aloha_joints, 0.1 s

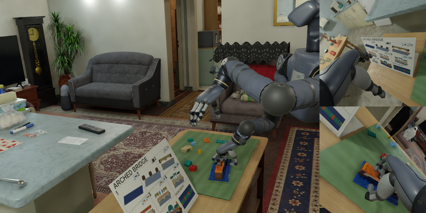R joints 9 15 -51 113 -16 -91 64, 424 -57 71, -3 1 -100, 97 -23 -3, 25, tips 16 19 106, 16 74 108, 7 44 74, -10 40 66, -21 39 59. L joints 95 41 -81 118 61 -105 95, 532 161 395, 0 0 -100, -91 -42 0, 96, tips 15 12 123, 21 -106 124, 4 -106 125, -13 -107 122, -28 -104 102. Torso joints 728. Base. Camera 628 1285 792, 7 -96 -29, -100 -5 -6
[1.655, 0.715, -1.417, 2.064, 1.062, -1.827, 1.665, 1.00, 0.015, 0.012, 0.123, 0.021, -0.106, 0.124, 0.004, -0.106, 0.125, -0.013, -0.107, 0.122, -0.028, -0.104, 0.102, 0.165, 0.264, -0.891, 1.971, -0.277, -1.590, 1.115, 0.26, 0.016, 0.019, 0.106, 0.016, 0.074, 0.108, 0.007, 0.044, 0.074, -0.010, 0.040, 0.066, -0.021, 0.039, 0.059, 0.728, 0.000, 0.000, 0.000]

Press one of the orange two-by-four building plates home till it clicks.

[1.654, 0.713, -1.418, 2.063, 1.061, -1.828, 1.666, 1.00, 0.015, 0.012, 0.123, 0.021, -0.106, 0.124, 0.004, -0.106, 0.125, -0.013, -0.107, 0.122, -0.028, -0.104, 0.102, 0.158, 0.266, -0.892, 1.949, -0.281, -1.564, 1.123, 0.26, 0.016, 0.019, 0.106, 0.016, 0.074, 0.108, 0.007, 0.044, 0.074, -0.010, 0.040, 0.066, -0.022, 0.039, 0.059, 0.728, 0.000, 0.000, 0.000]
